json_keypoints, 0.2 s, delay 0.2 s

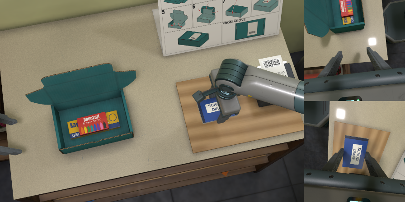R 583 -291 114, -1 -1 -100, 100 2 -1, 71. L 627 324 129, 1 -34 -94, -100 -2 0, 83. Base. Camera 255 -6 1324, 31 -7 -95, -22 -97 0
{"right": {"points": [583.9, -289.6, 234.2, 537.6, -291.7, 114.5, 628.5, -289.9, 113.8]}, "left": {"points": [625.4, 364.5, 241.9, 575.2, 323.1, 128.8, 677.9, 324.8, 129.2]}, "base": [0.0, 0.0, 0.000]}

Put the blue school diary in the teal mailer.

{"right": {"points": [634.5, -170.2, 240.7, 595.0, -171.5, 120.7, 673.9, -169.9, 120.7]}, "left": {"points": [624.9, 364.8, 242.2, 574.8, 323.3, 129.0, 677.5, 325.0, 129.5]}, "base": [-0.2, 0.0, 0.000]}
